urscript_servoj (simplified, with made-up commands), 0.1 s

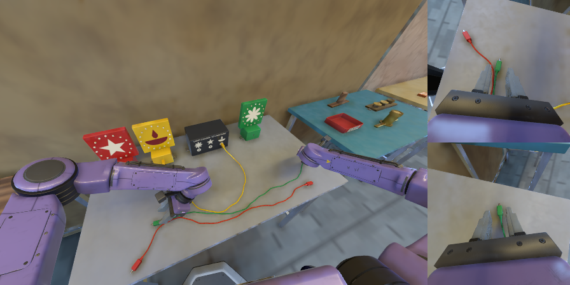R joints 146 78 11 107 19 70 79, 520 -564 859, 48 -57 -67, -77 -64 0, 33. L joints 96 18 69 110 39 147 133, 349 137 859, -14 67 -73, 98 20 0, 33. Torso joints 692. Base. Head -9 44. Camera 131 -14 1412, 71 -12 -70, -16 -99 0
right: servoj([2.5437, 1.3693, 0.1867, 1.8759, 0.3245, 1.2269, 1.3846])
right: rq_move(165)
left: servoj([1.6796, 0.3228, 1.1994, 1.9246, 0.6827, 2.5589, 2.3275])
left: rq_move(165)
set_torso([0.692])
set_base([0.000, 0.000, 0.0000])
set_head([-0.1645, 0.7696])

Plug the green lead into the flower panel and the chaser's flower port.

right: servoj([2.4636, 1.3349, 0.2252, 1.8323, 0.3449, 1.1731, 1.4304])
left: servoj([1.6703, 0.3475, 1.1795, 1.9691, 0.6525, 2.5296, 2.3348])
left: rq_move(181)
